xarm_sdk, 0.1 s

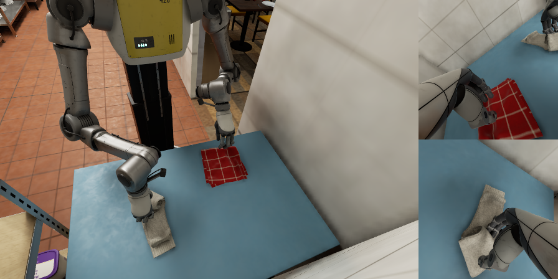R 511 -204 880, -45 17 -88, 82 -30 -48, 50, tips 13 17 134, 25 84 135, 7 83 135, -11 84 131. L 418 160 972, 0 0 -100, -99 14 0, 28, tips 15 -28 134, 25 -73 136, 7 -73 135, -11 -73 132. Base. Camera 872 -219 1642, -54 38 -75, 48 87 10
right.set_servo_cartesian([510.9, -204.4, 880.3, -151.2, -0.2, 70.0])
right.set_gripper_position(409)
right.move_thumb(13.1, 17.4, 133.9)
right.move_index(24.7, 83.6, 135.3)
right.move_middle(6.5, 83.4, 135.1)
right.move_ring(-11.3, 83.6, 131.0)
left.set_servo_cartesian([418.1, 160.4, 972.4, -180.0, -0.1, -97.9])
left.set_gripper_position(232)
left.move_thumb(14.9, -28.1, 133.7)
left.move_index(25.2, -72.5, 135.5)
left.move_middle(6.6, -72.6, 135.3)
left.move_ring(-11.4, -72.8, 131.6)
base.move(0.0, 0.0, 0.0)

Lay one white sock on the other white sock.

right.set_servo_cartesian([514.4, -204.9, 901.1, -158.3, -0.1, 70.0])
right.set_gripper_position(408)
right.move_thumb(13.1, 17.5, 134.0)
right.move_index(24.7, 84.1, 135.2)
right.move_middle(6.5, 83.8, 135.4)
right.move_ring(-11.2, 83.7, 131.2)
left.set_servo_cartesian([417.9, 160.3, 972.5, -179.9, -0.1, -97.9])
left.set_gripper_position(235)
left.move_thumb(14.7, -28.4, 133.8)
left.move_index(25.3, -73.1, 135.6)
left.move_middle(6.6, -72.7, 135.4)
base.move(0.0, -0.1, 0.0)
